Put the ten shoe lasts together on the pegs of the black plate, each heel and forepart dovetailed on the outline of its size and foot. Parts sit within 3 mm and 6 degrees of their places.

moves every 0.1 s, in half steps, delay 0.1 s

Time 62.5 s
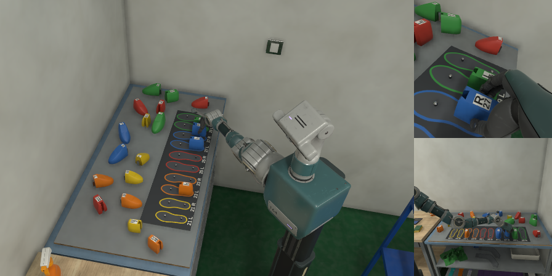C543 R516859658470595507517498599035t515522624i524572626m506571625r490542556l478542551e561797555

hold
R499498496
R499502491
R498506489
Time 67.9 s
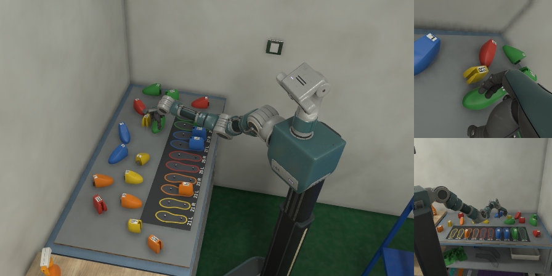C543 R459851661502600500458500591057t515511625i524582626m506582626r490540566l479539559e542798595

B454456500
B454456500
B455456500
B456457500
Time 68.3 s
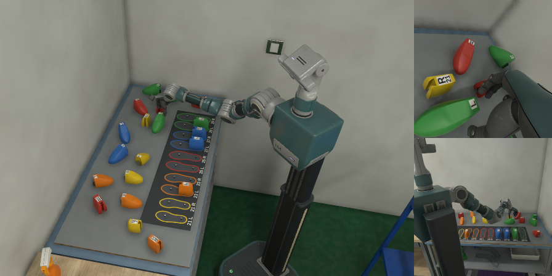C543 R464851688502600500458501591057t515511625i524582626m506582626r490540566l479539559e547799623

B457459500
B459462500
B462464500
B466467500
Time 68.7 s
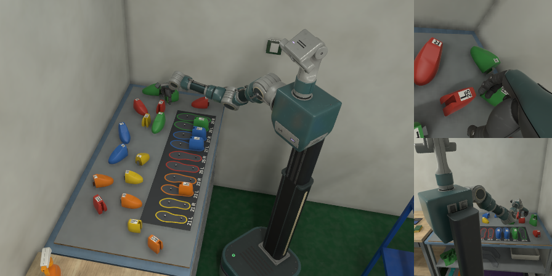C543 R469851714502600500458501591057t515511625i524582626m506582626r490540566l479539559e552799648

B469470500
B473474500
B477478500
B482482500
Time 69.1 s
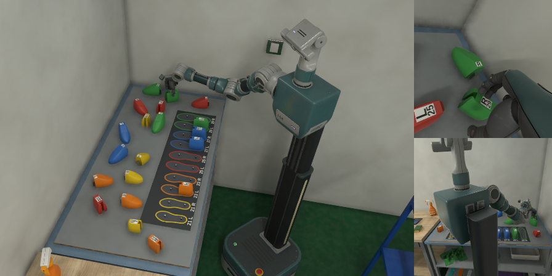C543 R472851732502600500458501591057t515511625i524582626m506582626r490540566l479539559e556799667

B486487500
B491491500
B496496500
hold
